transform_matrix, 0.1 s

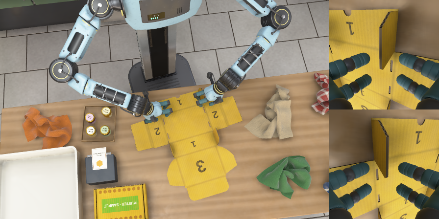R 416 -109 38, 0 43 -90, -1 90 43, 36, tips 19 -27 111, 19 26 111, -19 26 111, -19 -27 111. L 414 84 37, 0 -42 -91, -1 91 -42, 37, tips 18 27 111, 19 -26 111, -19 -26 111, -19 27 111. Base. Camera 863 -200 1411, -32 7 -94, 27 96 -2
right matrix: -1.000 -0.009 -0.002 0.416 -0.009 0.905 0.426 -0.109 -0.002 0.426 -0.905 0.038; gripper: 0.036; thumb: 0.019 -0.027 0.111; index: 0.019 0.026 0.111; middle: -0.019 0.026 0.111; ring: -0.019 -0.027 0.111
left matrix: -1.000 -0.012 -0.001 0.414 -0.011 0.905 -0.425 0.084 0.006 -0.425 -0.905 0.037; gripper: 0.037; thumb: 0.018 0.027 0.111; index: 0.019 -0.026 0.111; middle: -0.019 -0.026 0.111; ring: -0.019 0.027 0.111
base: 0.000 0.000 0.000

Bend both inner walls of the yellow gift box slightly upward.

right matrix: -1.000 -0.008 0.001 0.464 -0.007 0.905 0.425 -0.141 -0.004 0.425 -0.905 0.039; thumb: 0.019 -0.026 0.111
left matrix: -1.000 -0.013 0.001 0.462 -0.012 0.904 -0.428 0.118 0.005 -0.428 -0.904 0.038; gripper: 0.036; middle: -0.019 -0.027 0.111
